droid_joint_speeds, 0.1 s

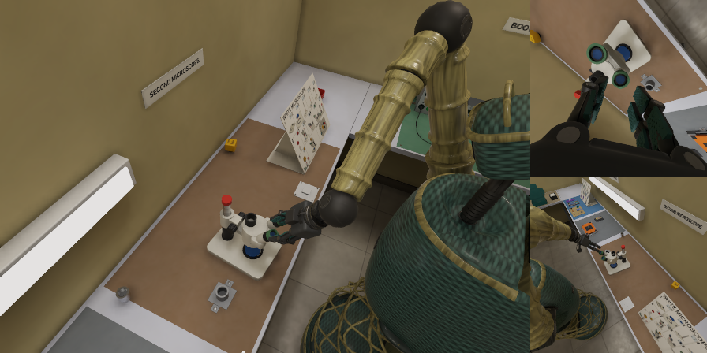R joints 155 -1 70 124 -72 -57 81, 453 211 279, 55 1 -83, -46 84 -30, 45. Torso joints 545. Base. Camera 265 689 1020, 32 -61 -72, -84 -53 7

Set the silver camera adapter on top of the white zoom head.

[0.00, -0.01, 0.00, -0.01, 0.00, 0.00, -0.01, 0.60, 0.000, 0.000, 0.000, 0.08]
